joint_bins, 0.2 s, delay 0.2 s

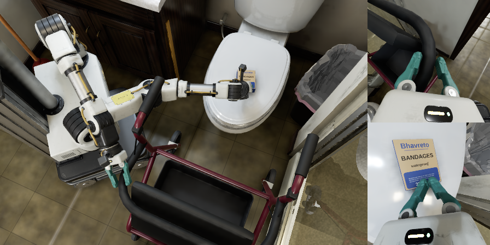R joints -21 104 -103 46 -36 -67 -105, 729 -145 489, 57 33 -75, 82 -36 45, 0. L joints -74 26 7 87 -144 -13 -68, 143 -426 741, -1 -84 -54, -91 23 -34, 27. Torso joints 255. Camera 298 -684 1687, 9 37 -93, 94 -33 -4

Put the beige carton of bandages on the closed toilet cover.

114 132 132 156 132 117 119 2 128 128 128 128 128 128 128 0 128
